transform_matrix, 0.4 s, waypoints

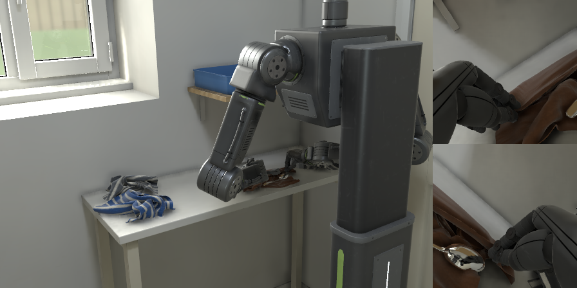R 429 -179 825, 50 -2 -87, 87 -4 50, 0, tips 15 40 104, 22 39 104, 6 41 106, -8 36 47, -18 35 43. L 432 12 821, 45 -30 -84, -86 11 -50, 0, tips 13 -36 105, 22 -43 106, 5 -43 106, -11 -38 102, -24 -40 92. Base. Camera -828 902 1420, 82 -50 -29, -53 -85 -3
right matrix: 0.043 0.865 0.500 0.429 0.999 -0.038 -0.021 -0.179 0.001 0.500 -0.866 0.825; gripper: 0.000; thumb: 0.015 0.040 0.104; index: 0.022 0.039 0.104; middle: 0.006 0.041 0.106; ring: -0.008 0.036 0.047; little: -0.018 0.035 0.043
left matrix: -0.249 -0.856 0.453 0.432 -0.946 0.114 -0.304 0.012 0.209 -0.504 -0.838 0.821; gripper: 0.000; thumb: 0.013 -0.036 0.105; index: 0.022 -0.043 0.106; middle: 0.005 -0.043 0.106; ring: -0.011 -0.038 0.102; little: -0.024 -0.040 0.092
base: 0.000 0.000 0.000

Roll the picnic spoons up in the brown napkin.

right matrix: 0.045 0.865 0.500 0.429 0.999 -0.038 -0.023 -0.180 0.000 0.500 -0.866 0.825; gripper: 0.013; thumb: 0.012 0.025 0.104; index: 0.021 0.052 0.105; middle: 0.005 0.054 0.105; ring: -0.008 0.034 0.054; little: -0.017 0.033 0.047
left matrix: -0.249 -0.856 0.454 0.432 -0.946 0.114 -0.303 0.013 0.208 -0.504 -0.838 0.821; gripper: 0.013; thumb: 0.012 -0.025 0.104; index: 0.018 -0.054 0.105; middle: 0.004 -0.054 0.105; ring: -0.012 -0.054 0.103; little: -0.024 -0.056 0.092
